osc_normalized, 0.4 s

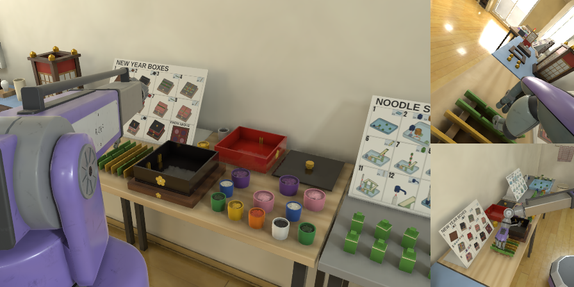R 683 486 64, 0 1 -100, 0 100 1, 13, tips 15 33 122, 21 61 123, 4 62 123, -13 62 119, -27 64 108. Base. Camera -119 -336 619, 79 42 -45, 47 -88 0

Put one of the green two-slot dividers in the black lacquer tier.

[0.009, 0.050, -0.020, -0.013, -0.001, 0.073, 0.72, 0.000, 0.000, 0.000, 0.000, 0.000, 0.000, 0.000, 0.000, 0.000, 0.000, 0.000, 0.000, 0.000, 0.000, 0.000, 0.000, 0.000, 0.000]
